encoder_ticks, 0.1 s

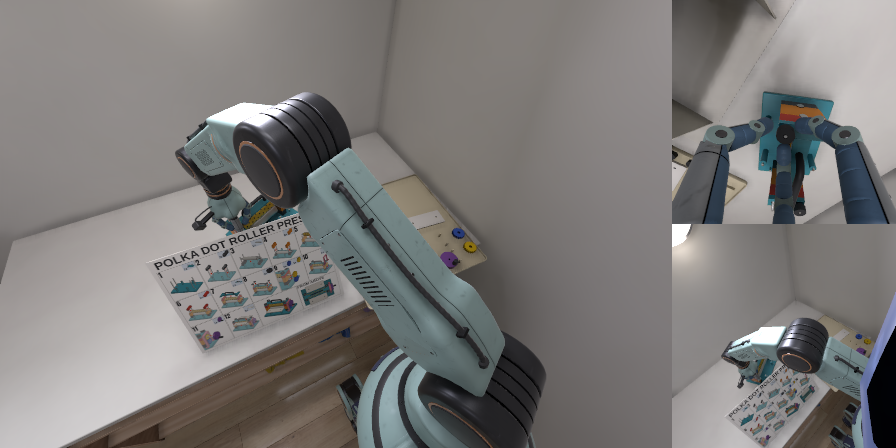R joints -23 45 74 -4 55 20, 548 242 118, 0 -1 -100, 100 10 0, 30, tips 0 -23 147, 20 12 146, -20 11 146. Torso joints 290. Base. Head -26 54. Camera 37 178 732, 52 -25 -81, -44 -90 0
1781,2563,2892,2006,2670,2273,30,0,-23,147,20,12,146,-20,11,146,290,0,0,2048,1754,2666

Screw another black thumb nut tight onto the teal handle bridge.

1781,2564,2891,2006,2671,2275,27,0,-20,147,18,11,146,-18,10,146,290,0,0,2048,1753,2666
